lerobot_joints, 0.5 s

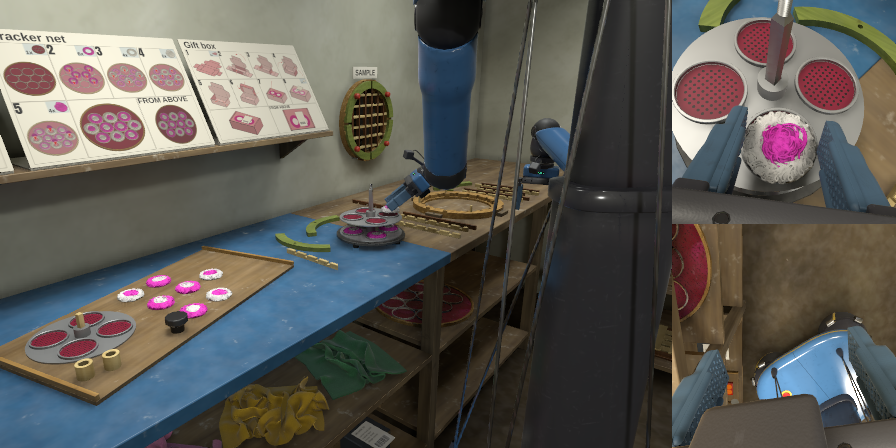R joints -3 24 85 0 -108 28, 572 -187 857, 0 0 -100, -42 -91 0, 94. L joints -15 28 65 -50 -102 -84, 591 247 869, 2 77 -64, 100 -3 0, 54. Torso joints 670. Base. Camera -789 405 1233, 95 1 -30, 0 -100 -1
{"right_j1.pos": -3.3, "right_j2.pos": 23.5, "right_j3.pos": 84.7, "right_j4.pos": 0.1, "right_j5.pos": -108.0, "right_j6.pos": 28.3, "right_grip.pos": 100, "left_j1.pos": -15.5, "left_j2.pos": 28.4, "left_j3.pos": 64.6, "left_j4.pos": -50.0, "left_j5.pos": -102.4, "left_j6.pos": -83.8, "left_grip.pos": 58, "t1.pos": 669.9, "forward.pos": 0.0, "left.pos": 0.0, "turn_left.pos": 0.0}

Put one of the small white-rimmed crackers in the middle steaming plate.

{"right_j1.pos": -3.3, "right_j2.pos": 23.5, "right_j3.pos": 84.8, "right_j4.pos": 0.1, "right_j5.pos": -108.1, "right_j6.pos": 28.3, "right_grip.pos": 100, "left_j1.pos": -14.8, "left_j2.pos": 28.3, "left_j3.pos": 62.5, "left_j4.pos": -49.6, "left_j5.pos": -100.4, "left_j6.pos": -82.5, "left_grip.pos": 74, "t1.pos": 669.9, "forward.pos": 0.1, "left.pos": 0.0, "turn_left.pos": 0.0}
